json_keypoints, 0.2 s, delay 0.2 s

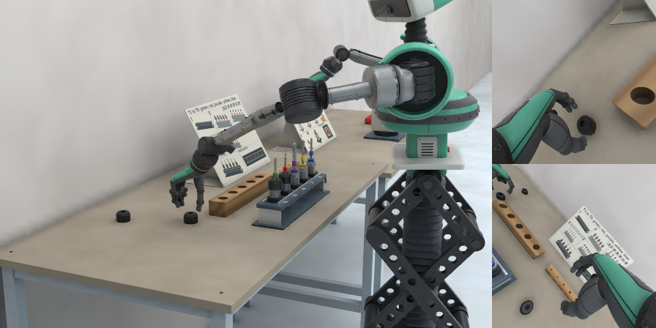R 356 -421 1061, 0 1 -100, 100 9 0, 58, tips 15 10 124, 24 83 125, 6 83 125, -10 40 66, -22 40 59. L 648 123 855, 0 0 -100, -90 43 0, 58, tips 14 -10 124, 24 -83 125, 6 -84 125, -10 -40 66, -21 -39 60. Base. Camera 87 2038 1473, 19 -95 -24, -98 -20 0
{"right": {"points": [357.0, -421.5, 1181.2, 317.6, -424.2, 1061.3, 395.4, -417.1, 1061.0], "thumb": [15.0, 10.2, 124.1], "index": [24.1, 83.2, 125.5], "middle": [6.5, 83.3, 125.4], "ring": [-9.9, 39.9, 66.1], "little": [-21.6, 39.6, 59.0]}, "left": {"points": [648.1, 122.3, 974.8, 613.0, 139.6, 854.9, 683.2, 106.1, 854.7], "thumb": [14.5, -10.5, 124.1], "index": [23.7, -82.8, 125.4], "middle": [6.5, -83.7, 125.5], "ring": [-10.0, -40.0, 65.8], "little": [-21.5, -38.9, 59.8]}, "base": [0.0, 0.0, 0.000]}

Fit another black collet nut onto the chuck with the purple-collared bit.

{"right": {"points": [357.0, -421.6, 1181.1, 317.5, -424.3, 1061.3, 395.6, -417.2, 1061.0], "thumb": [15.2, 10.2, 124.2], "index": [24.1, 82.8, 125.3], "middle": [6.4, 83.4, 125.2], "ring": [-9.9, 39.8, 66.2], "little": [-21.4, 39.6, 58.7]}, "left": {"points": [645.2, 120.4, 953.0, 615.4, 135.4, 833.0, 675.1, 106.8, 832.9], "thumb": [15.0, -16.7, 124.1], "index": [23.7, -76.4, 125.4], "middle": [6.4, -77.3, 125.5], "ring": [-10.0, -40.1, 65.8], "little": [-21.2, -39.4, 59.4]}}
